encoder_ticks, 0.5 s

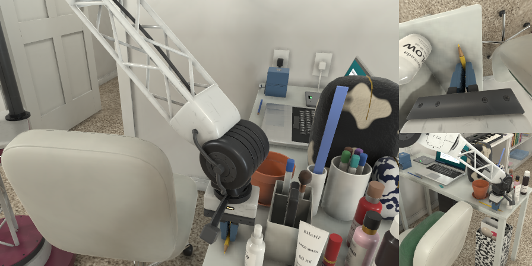R joints -30 43 15 74 6 51 71, 909 540 15, -6 6 -100, -71 -71 0, 6. Camera 1277 254 468, -77 44 -45, 49 87 1
1702,2533,2214,2885,2117,2625,2861,6

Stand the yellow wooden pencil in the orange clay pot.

1702,2516,2207,2886,2115,2646,2864,0
